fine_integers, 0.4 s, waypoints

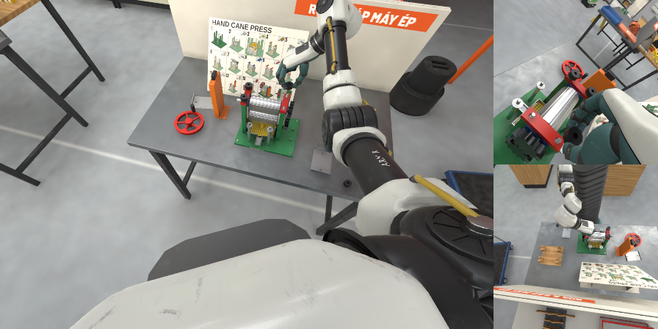R 585 -309 241, 0 1 -100, 32 95 1, 18, tips 15 31 124, 23 62 125, 6 64 125, -10 43 56, -22 42 51. Base. Camera 57 -21 733, 47 -12 -88, -25 -97 0
58488,-30932,24127,5008,30985,118,1752,1505,3094,12405,2345,6247,12492,637,6444,12519,-1021,4307,5595,-2180,4169,5071,0,0,0

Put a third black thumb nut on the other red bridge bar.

58228,-30835,22593,4671,31079,172,252,1710,5185,11705,2186,5283,12184,594,5390,12107,-1040,4333,5584,-2138,4167,5070,-2,-1,-1
